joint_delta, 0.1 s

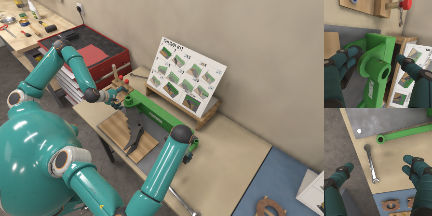R joints 143 120 -100 104 105 -107 23, 359 -513 163, -1 0 -100, 98 -17 -1, 98, tips 0 -58 146, 12 57 147, -12 57 147. L joints 141 38 -94 122 -112 88 121, 481 -14 130, 73 6 -68, 67 5 74, 78, tips 0 45 145, 12 -47 147, -12 -53 147. Torso joints 407. Base. Camera 81 -682 900, 49 44 -75, 67 -74 0

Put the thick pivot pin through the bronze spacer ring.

R500500500500500500501501t500500500i500500500m500500501 L503539528514560500487489t500495500i500512500m500501500 B500500500
